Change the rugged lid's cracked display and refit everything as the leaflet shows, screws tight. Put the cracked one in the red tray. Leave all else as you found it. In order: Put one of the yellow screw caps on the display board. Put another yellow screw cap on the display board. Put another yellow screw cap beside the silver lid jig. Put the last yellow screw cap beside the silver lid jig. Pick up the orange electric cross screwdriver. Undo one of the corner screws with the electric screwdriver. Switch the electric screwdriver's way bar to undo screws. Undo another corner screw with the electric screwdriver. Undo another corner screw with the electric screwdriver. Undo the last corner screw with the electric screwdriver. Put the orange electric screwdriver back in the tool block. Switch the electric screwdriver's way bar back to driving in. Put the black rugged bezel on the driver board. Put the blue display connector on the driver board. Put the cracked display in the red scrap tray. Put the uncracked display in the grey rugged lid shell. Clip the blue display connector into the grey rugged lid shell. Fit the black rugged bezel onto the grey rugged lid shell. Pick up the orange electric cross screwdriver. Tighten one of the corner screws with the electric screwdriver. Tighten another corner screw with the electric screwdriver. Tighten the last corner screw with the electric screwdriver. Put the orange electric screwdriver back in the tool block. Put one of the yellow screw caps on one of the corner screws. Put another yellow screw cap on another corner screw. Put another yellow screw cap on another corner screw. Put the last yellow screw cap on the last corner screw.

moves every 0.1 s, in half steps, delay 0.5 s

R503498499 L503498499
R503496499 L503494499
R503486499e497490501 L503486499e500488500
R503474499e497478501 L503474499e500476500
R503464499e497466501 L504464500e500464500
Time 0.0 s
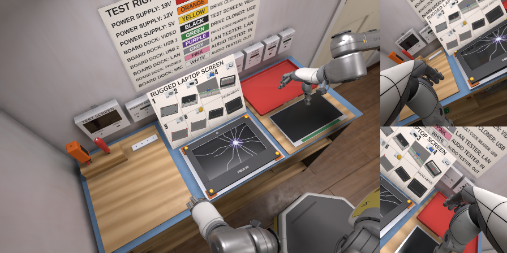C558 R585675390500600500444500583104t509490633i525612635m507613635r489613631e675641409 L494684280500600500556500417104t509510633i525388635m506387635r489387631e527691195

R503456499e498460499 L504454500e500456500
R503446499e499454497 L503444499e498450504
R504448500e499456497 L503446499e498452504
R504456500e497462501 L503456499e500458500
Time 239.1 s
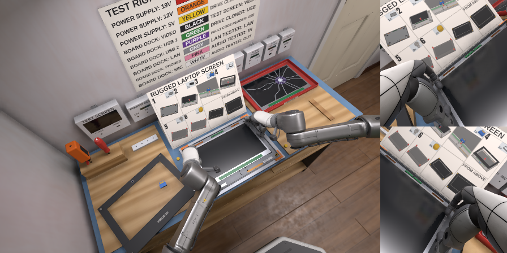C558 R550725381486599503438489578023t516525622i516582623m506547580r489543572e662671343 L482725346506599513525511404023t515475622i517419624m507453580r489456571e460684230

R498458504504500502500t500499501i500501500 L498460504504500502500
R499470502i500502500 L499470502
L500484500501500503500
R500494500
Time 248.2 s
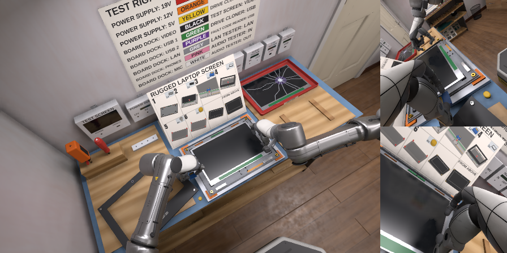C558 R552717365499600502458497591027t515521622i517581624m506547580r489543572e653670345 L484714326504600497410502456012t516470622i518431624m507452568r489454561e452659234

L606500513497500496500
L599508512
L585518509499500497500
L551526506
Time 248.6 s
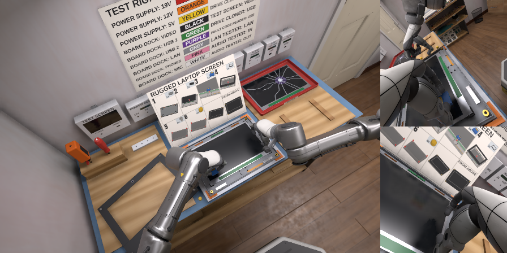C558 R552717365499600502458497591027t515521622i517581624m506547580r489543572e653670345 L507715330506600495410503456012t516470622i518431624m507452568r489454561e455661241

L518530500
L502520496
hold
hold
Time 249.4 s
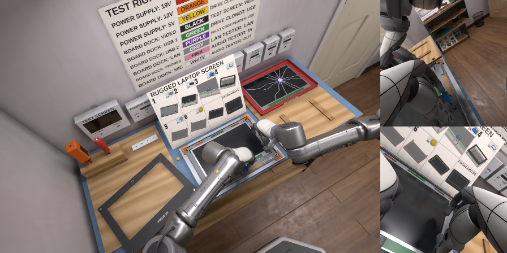C558 R552717365499600502458497591027t515521622i517581624m506547580r489543572e653670345 L533721333508599493410504456012t516470622i518431624m507452568r489454561e463669251

L500502500495500497500
L500504500495500497500
L500508500
L501508498498500499500
L501506498
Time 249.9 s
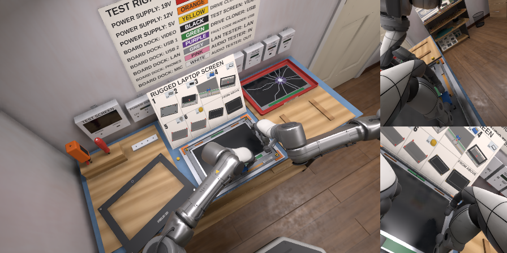C558 R552717365499600502458497591027t515521622i517581624m506547580r489543572e653670345 L533722333509599492411505455012t516470622i518431624m507452568r489454561e464669251

hold
hold
Lt501493498i501506498r500499499
Lt500498499i500502499r500499500
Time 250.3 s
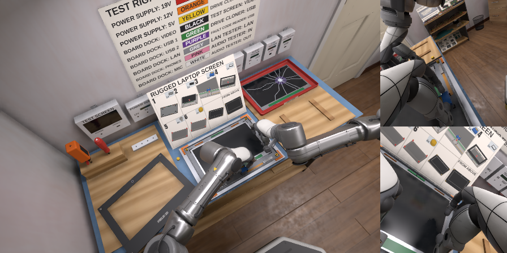C558 R552717365499600502458497591027t515521622i517581624m506547580r489543572e653670345 L532723333511599489411505455012t516470622i518431624m507452568r489454561e464670252

Lt500501500i500499500r500501500
Lr500501501
Lt500501500i500498500
Lt500502500
Lt499504500i499497500
Lt499504500i499495500m500501504r500501503
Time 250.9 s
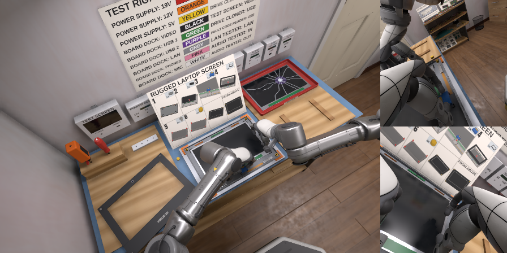C558 R552717365499600502458497591027t515521622i517581624m506547580r489543572e653670345 L533724333511599489411505455013t516470622i518431623m507452568r489453560e465670252

Lm500501507r500501506
Lt500501500m500501508r500502507
Li500499500m500500507r500501506
Lm500500505
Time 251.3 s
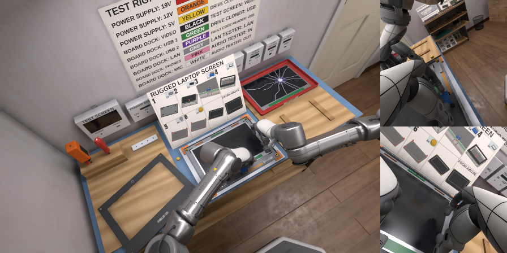C558 R552717365499600502458497591027t515521622i517581624m506547580r489543572e653670345 L532724333511599489411505455015t516471622i518429623m507452568r489454561e465670252

L501496498r500500502
L501488498
L500484496501500503500r500500501
L500486496504500504500
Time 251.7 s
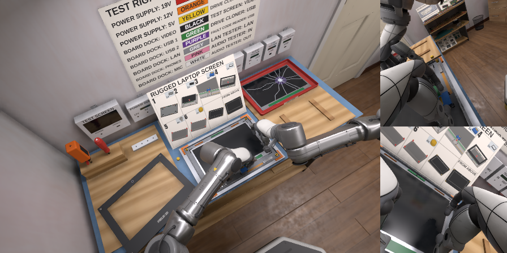C558 R552717365499600502458497591027t515521622i517581624m506547580r489543572e653670345 L532724333511599489411505455020t515475622i517424623m507453575r489456567e465670252

L502492496506498505500e496490500
L500496496508498506500
L500496496508500506500
L500498496507500508500
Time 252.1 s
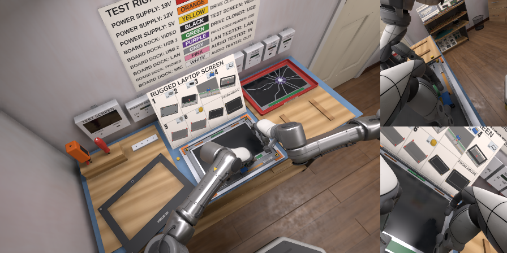C558 R552717365499600502458497591027t515521622i517581624m506547580r489543572e653670345 L532722333511599489411505455020t515475622i517424623m507453580r489457571e464669252

L502496496507500508500
L501496498506498505500
L499498497504498504500
L499498497504500504500
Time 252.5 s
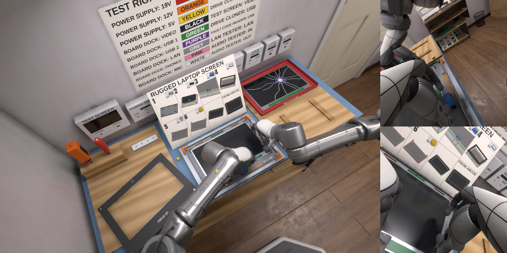C558 R552717365499600502458497591027t515521622i517581624m506547580r489543572e653670345 L532721333507600494411503455020t515475622i517424623m507453580r489457571e463667251

hold
L502498496502500501500
hold
hold
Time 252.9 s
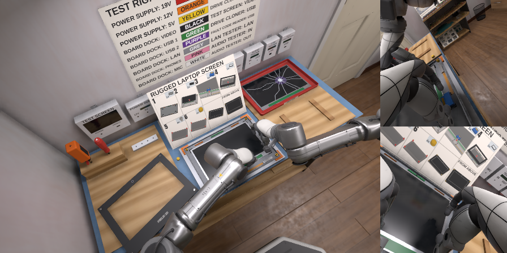C558 R552717365499600502458497591027t515521622i517581624m506547580r489543572e653670345 L532721333502600498411501454020t515475622i517424623m507453580r489457571e462667250

hold
L505502498t500503500i500497500
L507506499
L507510499
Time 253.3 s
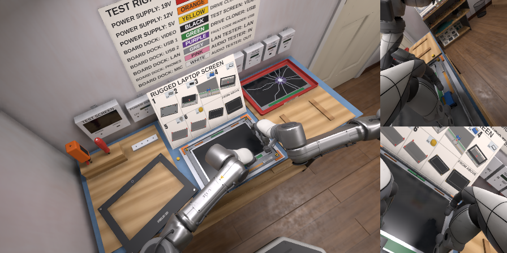C558 R552717365499600502458497591027t515521622i517581624m506547580r489543572e653670345 L532721333500600500411500454020t515475622i517424623m507453580r489457571e462667249

L505512498
L504512497
L501508498
L501504498
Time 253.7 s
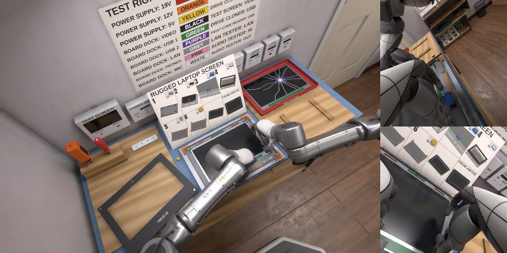C558 R552717365499600502458497591027t515521622i517581624m506547580r489543572e653670345 L532722333500600500411500454023t515477622i517422623m507453580r489457571e462668250

L501500498
hold
hold
Lt501496500i500503500
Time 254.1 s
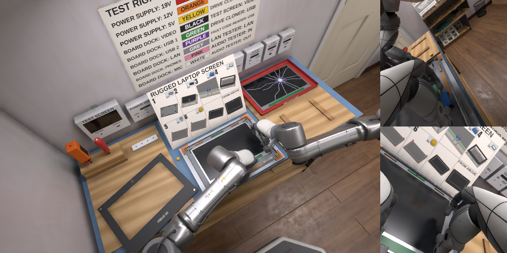C558 R552717365499600502458497591027t515521622i517581624m506547580r489543572e653670345 L533724333500600500411500454024t515478622i517421623m507453580r489457571e463669250

Lt501495500i500505500
Lt501495500i500505500
Lt501496500i501505500
Lt501496500i501505500
Lt501496500i501505500
Lt501496500i500505500
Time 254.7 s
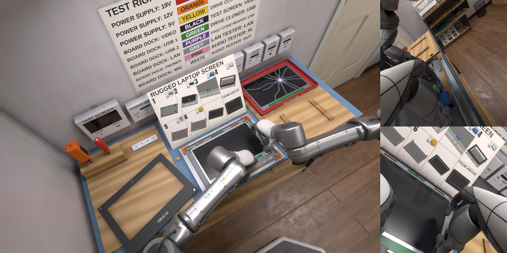C558 R552717365499600502458497591027t515521622i517581624m506547580r489543572e653670345 L533724333500600500411500454021t515476622i517423623m507453580r489457571e463669250

Lt500498499i500502499
Lt500495499i500504498m500500497r500500497
Lt500494498i501505497
Lt501493498i501506498m500500496r500500497
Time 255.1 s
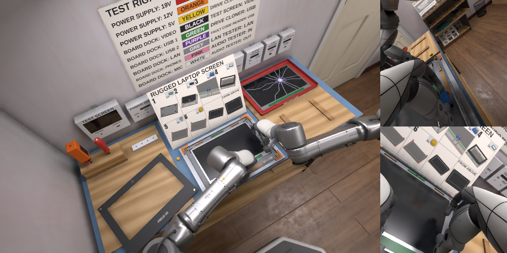C558 R552717365499600502458497591027t515521622i517581624m506547580r489543572e653670345 L533724333500600500411500454013t516471622i518429624m507453580r489457571e463669250

L499498497t501493498m500500497r500500497
Lt501493498i501505499m500500497r500500497
L499498497t501493499m500500497r500500497
Lt501493498m500500497r500499497
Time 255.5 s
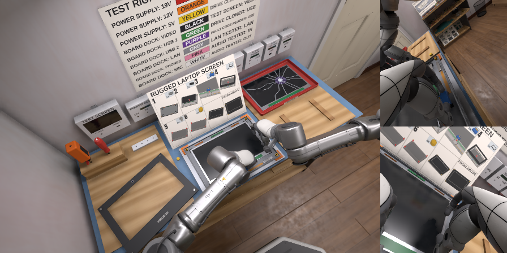C558 R552717365499600502458497591027t515521622i517581624m506547580r489543572e653670345 L533724333500600500411500454012t516470622i518430623m507453578r489457569e463669250

L499500497
L499500497t500494498m500500497r500499497
hold
hold
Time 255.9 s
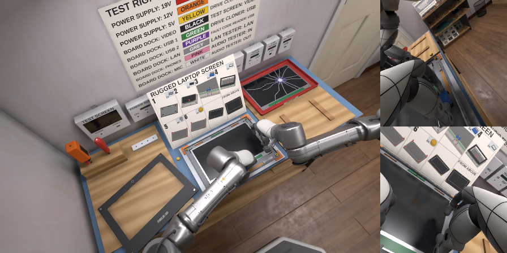C558 R552717365499600502458497591027t515521622i517581624m506547580r489543572e653670345 L533724333500600500411500454012t516470622i518430623m507453574r489456566e463669249

Lm500499498r500499499
hold
hold
Lt500497499i500503499
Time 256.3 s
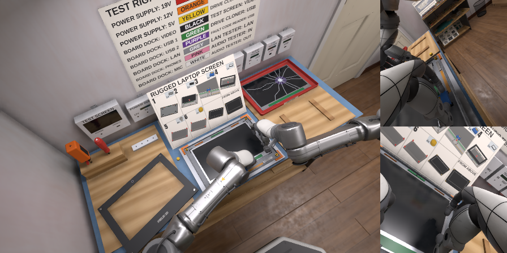C558 R552717365499600502458497591027t515521622i517581624m506547580r489543572e653670345 L532724332500600500411500454012t516470622i518430623m507453570r489455562e462669249

Lt500500501i500501500m500501501r500501500
Lt500501500i500499500
Lt500501500
Lt500501500i500499500
Lt500502500i500498500
Lt499505500i499495500
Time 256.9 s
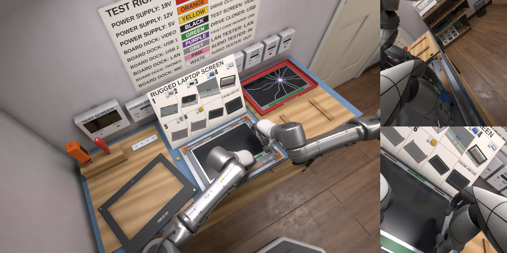C558 R552717365499600502458497591027t515521622i517581624m506547580r489543572e653670345 L532724332500600500411500454013t516471622i518430623m507452568r489454561e462669249

Li500496500
Lt500502500i500497500m500500505r500501505
Li500499500m500500507r500501506
Lt500499500m500500507r500501506
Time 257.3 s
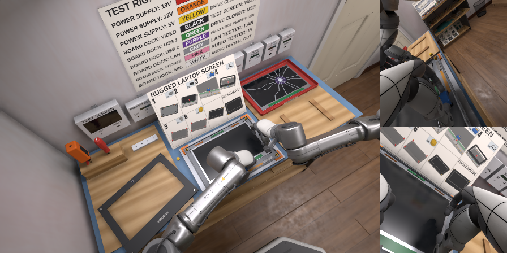C558 R552717365499600502458497591027t515521622i517581624m506547580r489543572e653670345 L532724332500600500411500454014t516472622i518429624m507453569r489455561e462669249

L501496498i499500500m500500506r500500505
L501492498r500500504
L501488498r500500503
L499484497m500499501
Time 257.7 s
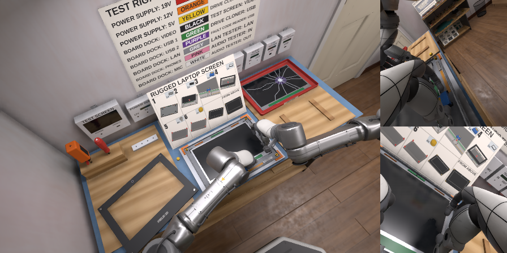C558 R552717365499600502458497591027t515521622i517581624m506547580r489543572e653670345 L532724332500600500411500454021t515476622i518424624m507453572r489456564e462669249

L495482497
L494486499
hold
hold
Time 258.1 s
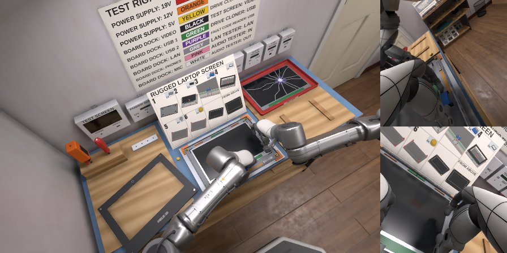C558 R552717365499600502458497591027t515521622i517581624m506547580r489543572e653670345 L532724332500600500411500454020t515475622i517424624m507453579r489456570e462669249

hold
Lt501496500i501504500
Lt501493500i501507500
Lt501495500i501505500
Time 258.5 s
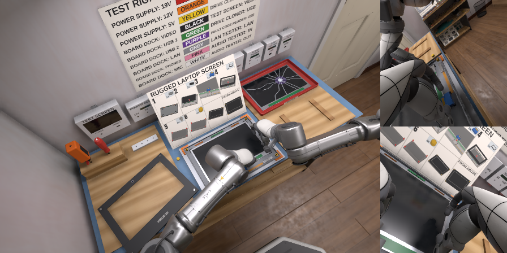C558 R552717365499600502458497591027t515521622i517581624m506547580r489543572e653670345 L531721333500600500411500454020t515475622i517424624m507453580r489457571e462667249

Lt501495500i500505500
Lt500498500i500502500
Lt501491498i501509497m500500499r500500499
Lt500498500i500502500m500500501r500500501
Lt501495499i501505499m499500500r499500500
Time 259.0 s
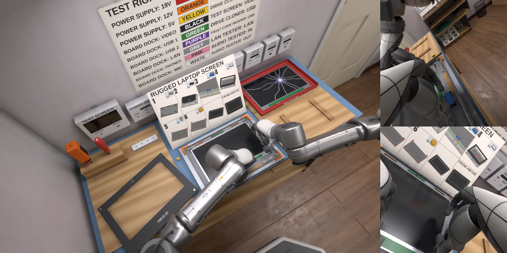C558 R552717365499600502458497591027t515521622i517581624m506547580r489543572e653670345 L531721333500600500411500454013t516470622i518429624m507453580r489457571e462667249

L501500498t500501501i500498501m500500501r500500501
hold
L501500498
L501500498t500501500
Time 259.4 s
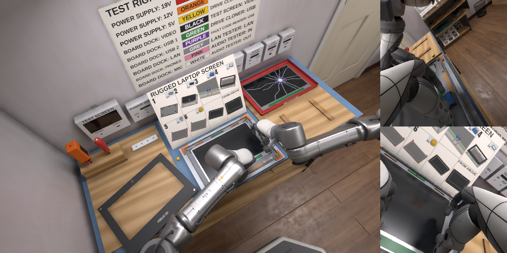C558 R552717365499600502458497591027t515521622i517581624m506547580r489543572e653670345 L531721333500600500411500454006t517466622i518433623m507453580r489457571e462667249

L501504498
L502508496
L502512496
L501512498
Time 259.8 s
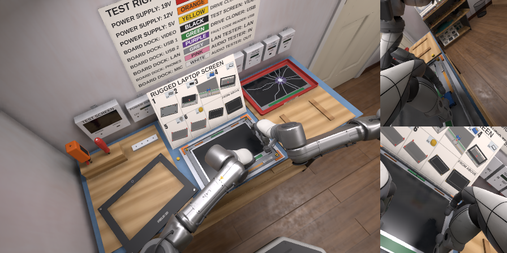C558 R552717365499600502458497591027t515521622i517581624m506547580r489543572e653670345 L531721333500600500411500454004t517464622i519434623m507453580r489457572e462667249

L500510500
L499510497
L499514497
L498518499t500498500i500501500r500500499
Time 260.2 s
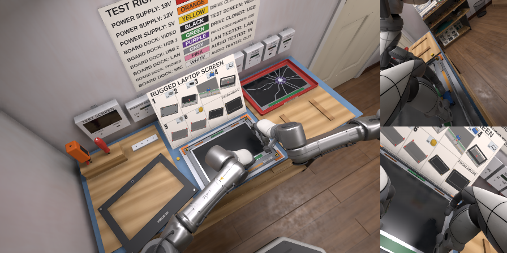C558 R552717365499600502458497591027t515521622i517581624m506547580r489543572e653670345 L531723332500600500411500454005t517464622i519434623m507453580r489457572e462668249

L498520499t501493498i501506498m500500497r500500497
L498520499t501487496i502511496
Lt502480493i503517492m500500496r500500497
Lt501481495i502513494m500500497r500500497
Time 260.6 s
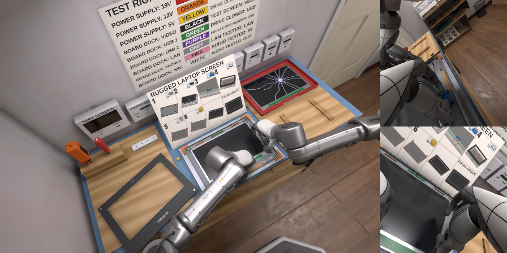C558 R552717365499600503458497591027t515521622i517581624m506547580r489543572e653670345 L531724332501600500411501454005t517465622i519435622m507453580r489457572e462669249

Lt499507505i498488506m499500503r500500503
Lt498510506
Lt498511506m500500504
Lt498511505i498490505
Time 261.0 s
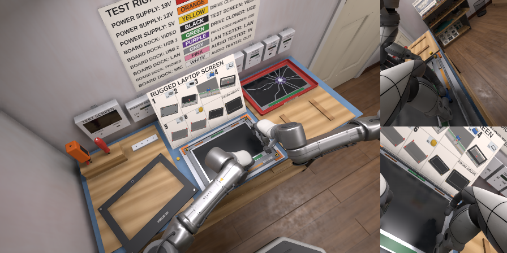C558 R552717365499600503458497591027t515521622i517581624m506547580r489543572e653670345 L530725332500600500411500454000t519458618i522446618m507453577r489457569e462670249

Lt498510505i497490505
Lt498511506i497490506
L500500500i496489506
Lt498512506i496488506
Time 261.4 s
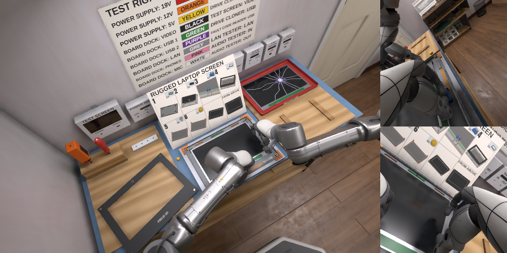C558 R552717365499600503458497591027t515521622i517581624m506547580r489543572e653670345 L531725333500600500411500454000t518460619i521441620m506453580r489457571e462669249

Lt498511505i497489505
hold
Li497492503
L496518496t498507502
L495532493
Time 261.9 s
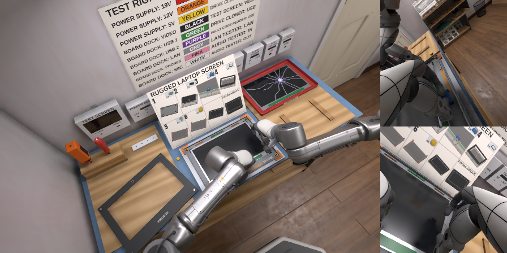C558 R552717365499600502458497591027t515521622i517581624m506547580r489543572e653670345 L532724333500600500411500454005t517465623i518435623m507453580r489457571e462669250

L493538492499500502500i498495502
hold
L495536493t499507503
Li498497504
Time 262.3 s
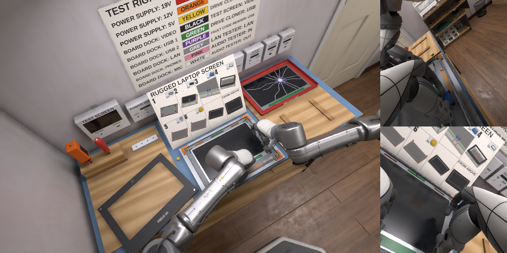C558 R552717365499600503458497591027t515521622i517581624m506547580r489543572e653670345 L532723333501600500411501454007t517466624i518432625m507453580r489457571e462669249

Lt499506503
L495530493t498513503i497491504
L495524493t497517502i496486503
L495516493t497520502i496483503
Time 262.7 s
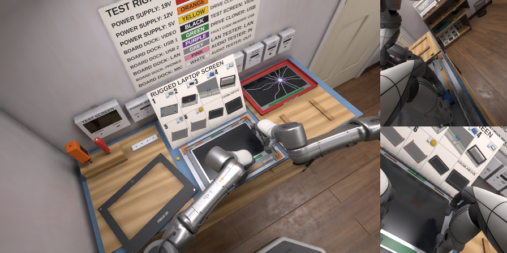C558 R552717365499600503458497591027t515521622i517581624m506547580r489543572e653670345 L531724333501600501411501454008t517466622i518431623m507453580r489457571e462669249

L496504494t498512501i495483504
L500494496t500501499i496484504
L504488497t501497499i496486504
L503484499t501494499i500503499
Lt501494499i501510498
Li502510498
